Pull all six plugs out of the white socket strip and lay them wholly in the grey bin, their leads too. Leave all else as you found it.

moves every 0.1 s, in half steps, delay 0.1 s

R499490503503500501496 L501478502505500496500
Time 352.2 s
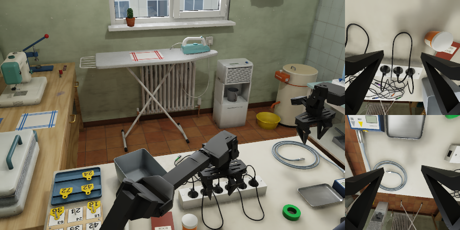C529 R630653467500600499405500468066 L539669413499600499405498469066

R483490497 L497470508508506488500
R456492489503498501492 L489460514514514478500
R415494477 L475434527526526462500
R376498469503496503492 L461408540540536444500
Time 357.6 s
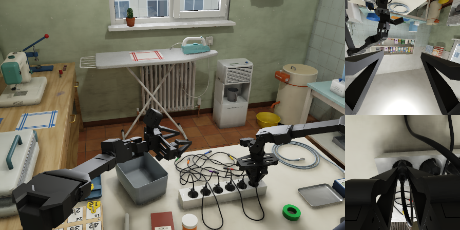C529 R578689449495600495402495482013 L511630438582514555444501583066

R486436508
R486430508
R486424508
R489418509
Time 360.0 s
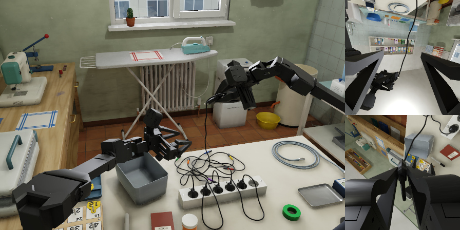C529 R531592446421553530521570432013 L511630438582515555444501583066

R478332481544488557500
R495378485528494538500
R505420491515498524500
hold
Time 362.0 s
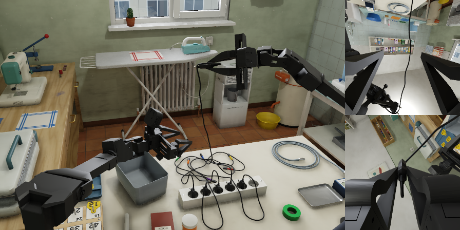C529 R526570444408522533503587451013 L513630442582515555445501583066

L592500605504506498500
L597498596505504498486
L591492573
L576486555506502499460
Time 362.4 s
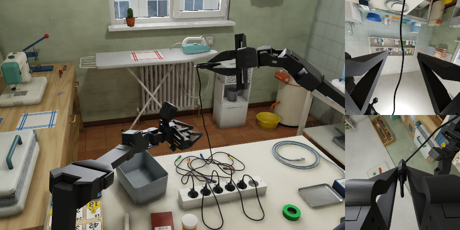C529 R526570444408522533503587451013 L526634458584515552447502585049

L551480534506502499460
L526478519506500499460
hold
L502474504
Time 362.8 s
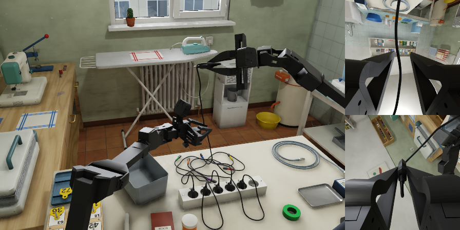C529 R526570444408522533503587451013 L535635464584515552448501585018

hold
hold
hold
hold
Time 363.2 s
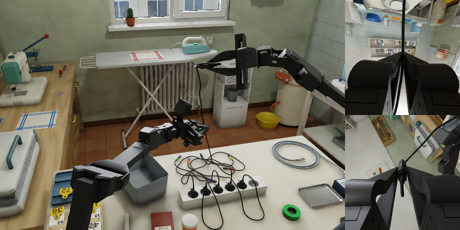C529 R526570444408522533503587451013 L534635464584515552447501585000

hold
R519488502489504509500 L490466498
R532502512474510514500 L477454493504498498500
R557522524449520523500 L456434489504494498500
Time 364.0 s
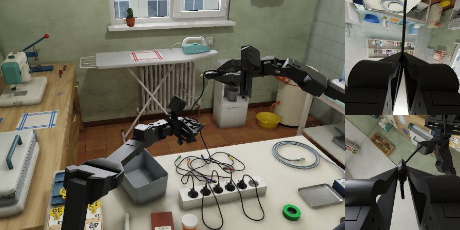C529 R536582451411526538480555419013 L526629463582518555444503583000

R587580542396548541500 L436348474512488497500
R546592529392548534500 L454342477512490497500
R507600515389546527500 L467330480514490496500
R468604502393544516500 L477320484517488494500
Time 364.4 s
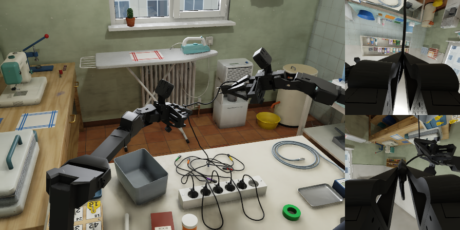C529 R547599458417535544450492414013 L516613461578518560438504579000

R434620495399540504500 L484318485519488494500
R406612486417532496500 L491320484519488494500
R388596481437522492500 L496322482519490494500
R377584481457512489500 L501338482517492494500
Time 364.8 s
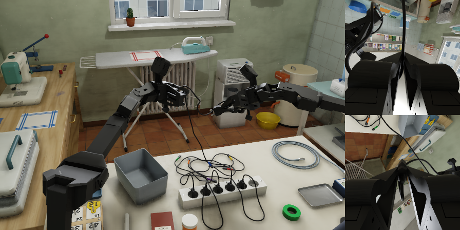C529 R537619458426557537433449446013 L514591462574513566433503574000

R376572484473504488500 L501366488514492496500
R393552487482500490500 L498396492512492497500
R419534491488500492532 L496414491
R453522497 L493424485511496495500
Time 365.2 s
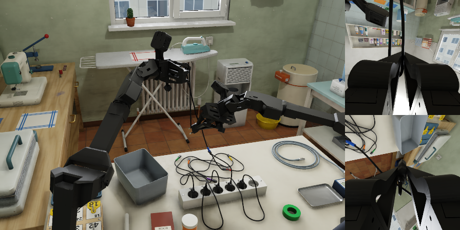C529 R519632455432567528428445457014 L515576462571510570430501571000

R478504501497500497500
R496476500
R505466496 L499476489506500499500
R520470491501500502500 L497472488511500506500
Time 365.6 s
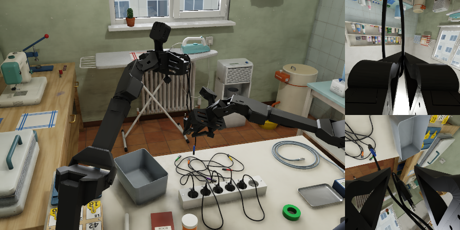C529 R515637455435571526426447459045 L514570461570507571429501570000

R536472483498500496500 L491468489521498517500
R564474475495500489500 L477460488540494539500
R585472470493500484497 L463452491558492559500
R600482470487502477500 L445442490572488581500
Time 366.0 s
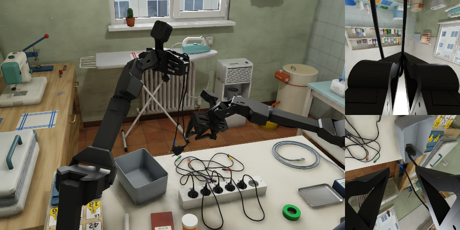C529 R520640453440576524422451460045 L512569461568509573429483568000

R608498477485502472500 L428430491581486595500
R612514486481506467500 L415428493581484606500
R609522492481506467500 L418438494571484597500
R581510494486506478500 L439458493545488565500
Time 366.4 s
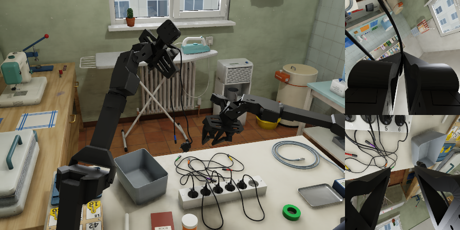C529 R536645449456588516413464466042 L502561461558510581452424543000

R548490495493504490497
R522474494500500500497
R509466496502500505500
hold
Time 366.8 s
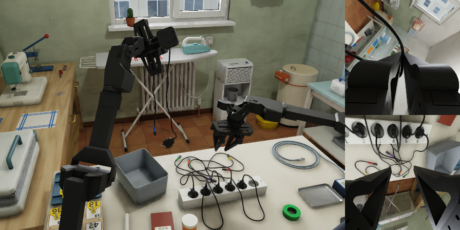C529 R543650449466593512409471469039 L497559461553511584468411532000

L496480491504500500500
hold
hold
hold
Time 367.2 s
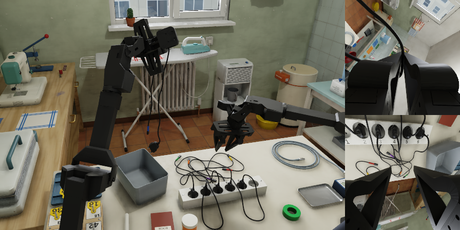C529 R544650449466593512409471469039 L497559461553512584469410532000

hold
hold
hold
hold
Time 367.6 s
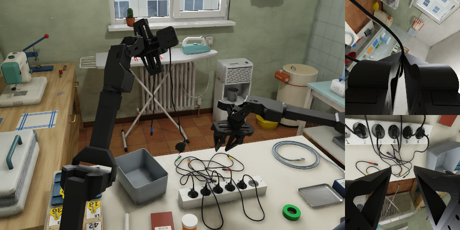C529 R544650449466593512409471469039 L497558461553511584469410531000

hold
hold
hold
hold
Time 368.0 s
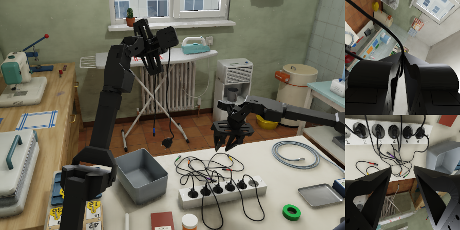C529 R544650449466593512409471469039 L497558461553511584469410531000

hold
hold
hold
hold
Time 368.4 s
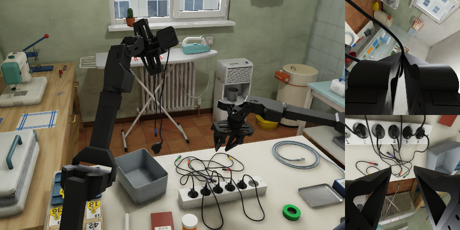C529 R544650449466593512409471469039 L497558461553511584469410531000

hold
hold
hold
hold
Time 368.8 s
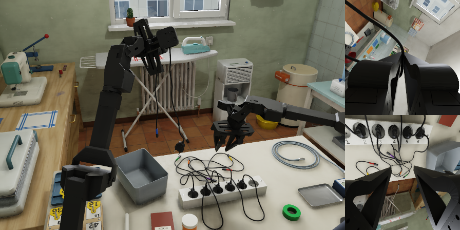C529 R544650449466593512409471469039 L497559461553511584469410531000

hold
hold
hold
hold
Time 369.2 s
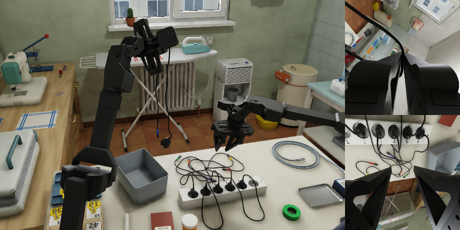C529 R544650449466593512409471469039 L497559461553511584469410531000

hold
hold
hold
hold
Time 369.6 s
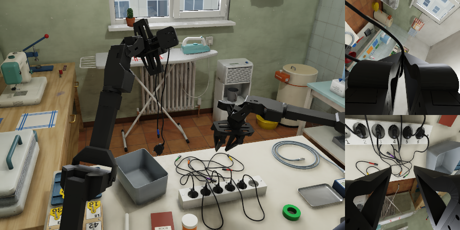C529 R544650449466593512409471469039 L497559461553511584469410531000

hold
hold
hold
hold
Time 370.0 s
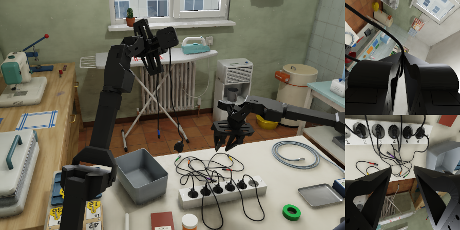C529 R544650449466593512409471469039 L497559461553511584469410531000

hold
hold
hold
hold
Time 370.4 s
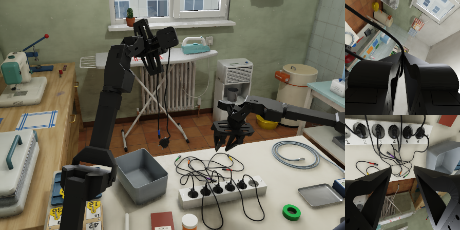C529 R544650449466593512409471469039 L497559461553511584469410531000

hold
hold
hold
hold
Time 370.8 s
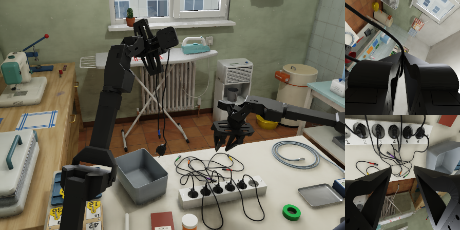C529 R544650449466593512409471469039 L497559461553511584469410531000

hold
hold
hold
hold
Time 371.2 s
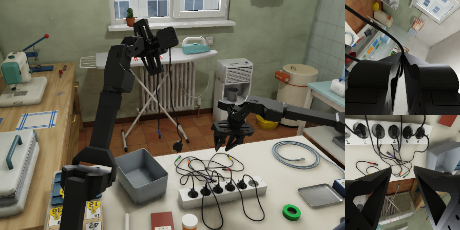C529 R544650449466593512409471469039 L497559461553511584469410531000

hold
hold
hold
hold
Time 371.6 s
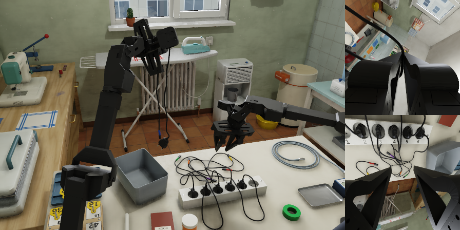C529 R544650449466593512409471469039 L497559461553511584469410531000

hold
hold
hold
hold
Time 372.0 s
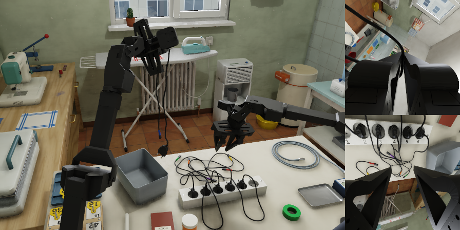C529 R544650449466593512409471469039 L497559461553511584469410531000

hold
hold
hold
hold
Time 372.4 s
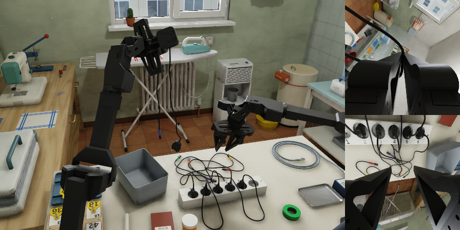C529 R544650449466593512409471469039 L497559461553511584469410531000

hold
hold
hold
hold
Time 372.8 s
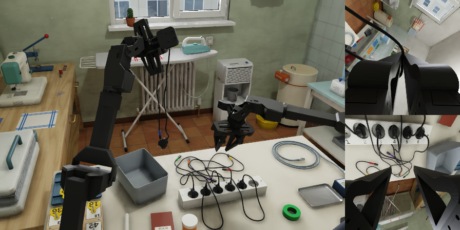C529 R544650449466593512409471469039 L497559461553511584469410531000

hold
hold
hold
hold
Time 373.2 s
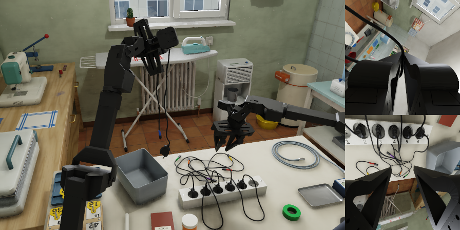C529 R544650449466593512409471469039 L497559461553511584469410531000

hold
R519476498498500501500 L494478492515500500500
R536488497495502494500 L491480491525498502500
R558504498488504483496 L484472483536496506500
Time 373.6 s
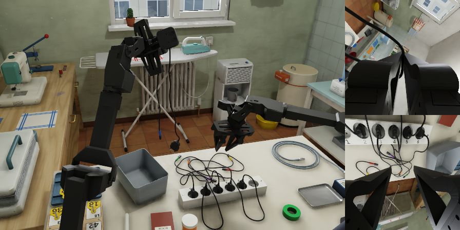C529 R544650449467594511409472470039 L498561463553512584471410531000

R587526498482508471500 L471452465539494517500
R608548495476510462495 L464450464537492534500
R607568493476510462500 L456466472533488553500
R587576493480508472500 L446464474536486565500
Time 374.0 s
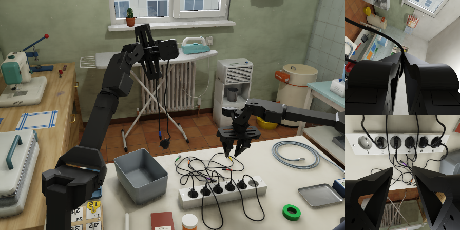C529 R557660448486599501404487476034 L495561462550504586484402514000

R556572492488504483500 L440460470537486571500
R530560493 L438458469536486574500
R511538495 L438460469534486575500
L438460471532486575500
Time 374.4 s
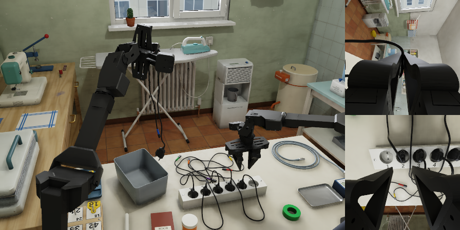C529 R567672447497600494402496479034 L488561462541509591525403498000

L438462471530488576500
R498498501 L438462471529488577500
L438462471529490577500
L442460469530490574500
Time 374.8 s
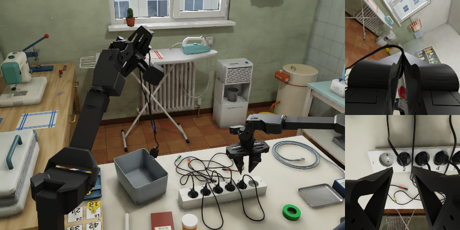C529 R567674447497600494402496479034 L480561461532513594565425488000

L449460470527492569500
L458462471525492559500
L467462471520494544500
L477462473515496528500
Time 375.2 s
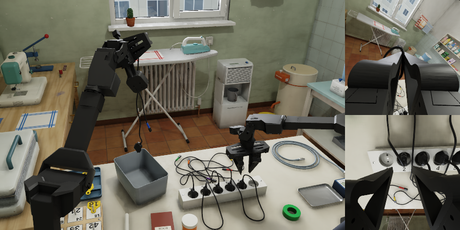C529 R567674447497600494402496479034 L473561461523514596589457485000

hold
L487462475510498507500
hold
hold
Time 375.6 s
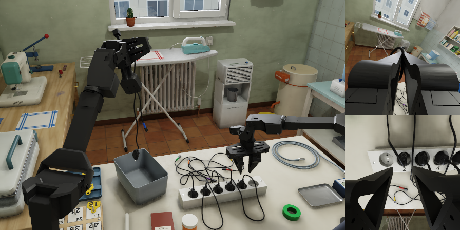C529 R567674447497600494402496479034 L472561460521514597593467484000

hold
hold
hold
hold
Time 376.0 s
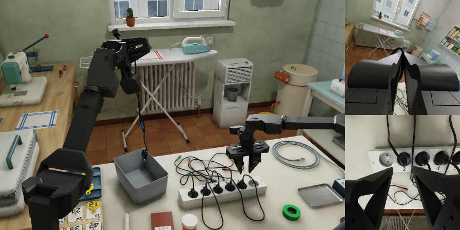C529 R567674447497600494402496479034 L472561460521514597593467485000

hold
hold
hold
hold
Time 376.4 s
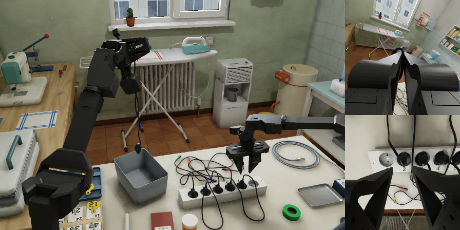C529 R567674447497600494402496479034 L472561460521514597593467485000

R495520498499504503500 L489490476496500502500
R494546496499506503500 L489524476484500503500
R495568498 L489572476464500508500
R496572500499504503500 L492608477450498512500
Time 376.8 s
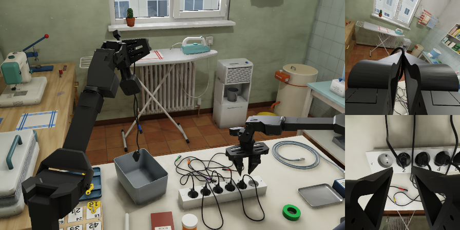C529 R567678446496600494402495481034 L472566460521521596594467487000

R496562500 L493630479440500514500
R497548499500500504466 L495644485436500514500
R498528501 L498660495431498512500
R498512501501500502500 L497666499430496510500
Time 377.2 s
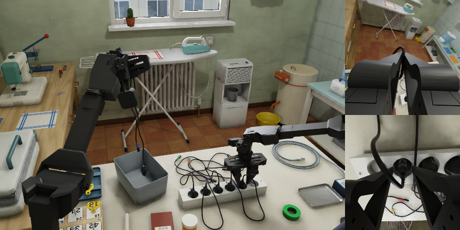C529 R566689446496600493402494481025 L471589458518553583596472497000

L497656499432484500500
L497652497434472491500
L496652495435458483500
L497652493438444480500
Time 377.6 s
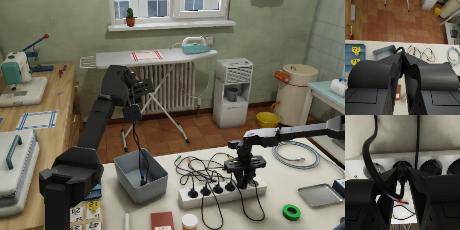C529 R566690446495600493402494481013 L471617459512582557595474518000

L494642492441424476500
L493628490446406474500
L495608489453388473500
L496590486461376476500
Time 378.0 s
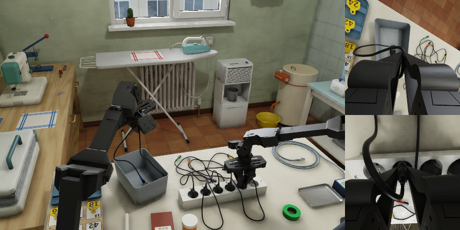C529 R566690446495600493402494481013 L471643457506596529572476565000

L499576487467368480500
L502568486471364485500
L509560487475364489500
L517550490481364491500
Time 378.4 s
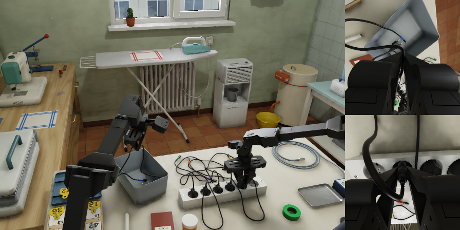C529 R566690446495600493402494481013 L471658454502599510502490599000

L523540496489362494500
L525534502496362495500
L524530509500362496500
L521528517504362494500
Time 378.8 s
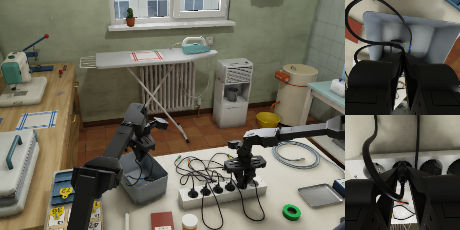C529 R566690446495600493402494482013 L473667453500600502428499570000

L515530524506360493500
L510528533509362491500
L503524540514362487500
L497518547518362485500
